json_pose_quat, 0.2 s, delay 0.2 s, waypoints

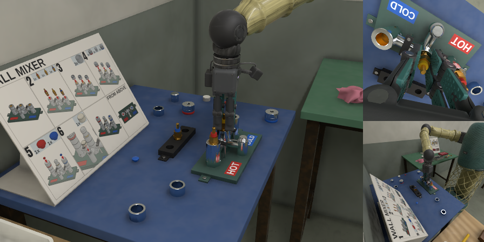R 761 97 946, 0 -1 -100, -37 93 -1, 19. Camera 335 876 1390, 52 -73 -45, -82 -58 -1
{"arm": {"position": [0.761, 0.097, 0.946], "rotation": [0.000, -0.190, 0.982, -0.004], "gripper": 0.019}}

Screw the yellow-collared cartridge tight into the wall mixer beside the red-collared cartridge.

{"arm": {"rotation": [-0.002, 0.224, 0.975, -0.003], "gripper": 0.000}}
